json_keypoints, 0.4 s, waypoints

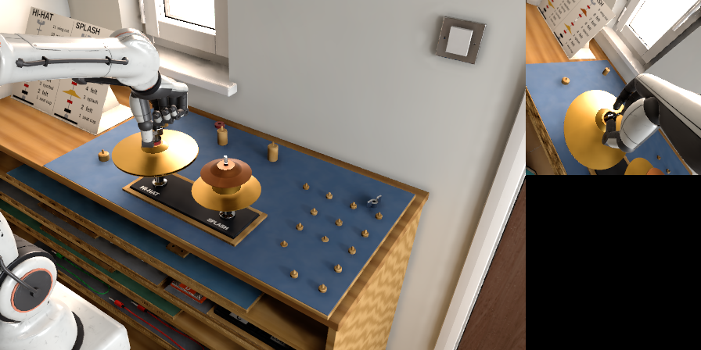R 507 107 158, 3 1 -100, 87 49 3, 15, tips 25 41 155, 24 92 156, 9 61 105, -14 58 93, -30 56 84. Base. Camera -180 -644 752, 68 45 -58, 56 -83 2
{"arm": {"points": [503.2, 104.9, 277.6, 491.7, 98.1, 157.1, 522.0, 115.2, 158.3], "thumb": [24.5, 40.6, 154.9], "index": [24.5, 92.4, 156.4], "middle": [9.3, 61.3, 105.0], "ring": [-13.8, 57.5, 93.4], "little": [-30.0, 56.0, 84.2]}, "base": [0.0, 0.0, 0.000]}

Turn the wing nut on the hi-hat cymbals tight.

{"arm": {"points": [501.9, 105.6, 277.3, 491.9, 103.4, 156.9, 519.2, 109.8, 157.8], "thumb": [24.5, 44.8, 154.9], "index": [24.6, 86.8, 156.5], "middle": [9.3, 61.3, 104.6], "ring": [-13.8, 57.5, 93.0], "little": [-29.9, 56.0, 83.9]}, "base": [0.0, -0.1, 0.000]}
